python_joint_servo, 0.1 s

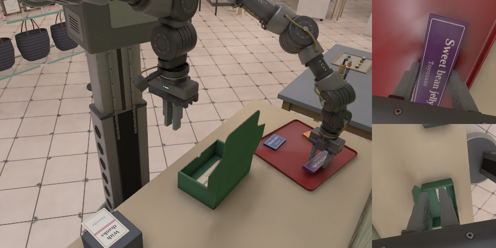R joints 106 14 -108 121 -70 6 90, 423 -101 360, 0 0 -100, -97 -26 0, 16. L joints 63 31 -121 36 -42 18 24, 547 487 27, 0 0 -100, 100 7 0, 44. Torso joints 944. Base. Camera 926 -455 792, -64 51 -58, 60 80 4
right.servo_j([1.848, 0.243, -1.892, 2.104, -1.223, 0.106, 1.573])
right.gripper.move(0.016)
left.servo_j([1.101, 0.548, -2.120, 0.620, -0.736, 0.320, 0.411])
left.gripper.move(0.044)
torso.move(0.944)
base.move(0.000, 0.000, 0.000)

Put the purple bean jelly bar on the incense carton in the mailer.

right.servo_j([1.848, 0.243, -1.891, 2.106, -1.223, 0.105, 1.575])
left.servo_j([1.190, 0.646, -2.077, 0.826, -0.805, 0.220, 0.426])
left.gripper.move(0.035)
